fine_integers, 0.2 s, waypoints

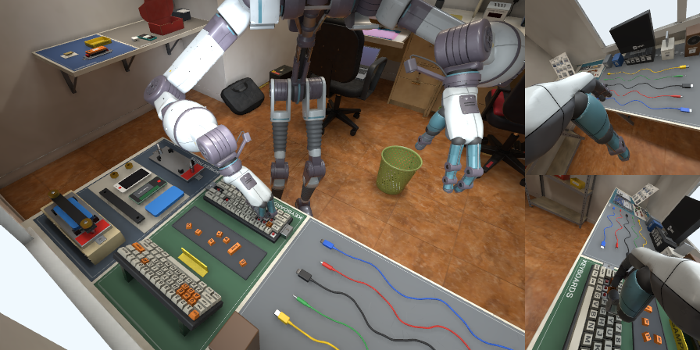R 650 -246 51, -6 8 -99, 78 63 0, 0, tips 24 43 133, 27 73 136, 9 55 81. L 730 162 291, 0 0 -100, -100 0 0, 119, tips 21 14 152, 30 -130 154, 6 -130 154. Base. Camera 1177 -274 722, -71 5 -70, 8 100 -1
64959,-24572,5072,-13194,-27490,-691,0,2435,4338,13323,2723,7261,13551,862,5459,8101,73019,16196,29051,22208,-22212,8,11900,2138,1352,15194,2993,-12959,15360,581,-13010,15449,0,0,0

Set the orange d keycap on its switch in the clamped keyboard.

64161,-24326,4269,-12660,-27585,-785,44,2456,4733,13128,2788,6868,13355,860,5416,8168,73083,16173,28993,22214,-22214,-2,11900,2138,1352,15194,2993,-12958,15360,581,-13009,15449,45,54,-7
